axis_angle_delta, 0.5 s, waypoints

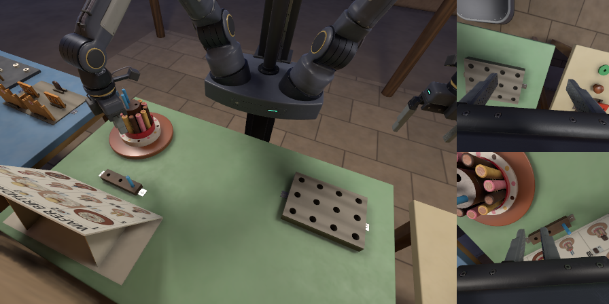R 487 -358 182, -1 0 -100, 54 84 0, 24. L 331 438 265, 0 0 -100, 0 100 0, 110. Base. Camera 851 68 659, -61 -16 -78, -28 96 3

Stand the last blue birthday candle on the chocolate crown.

right position: 9.3 4.4 -8.2; rotation: 0.00 -0.01 -1.00 13.7
base: 0.0 0.0 0.0
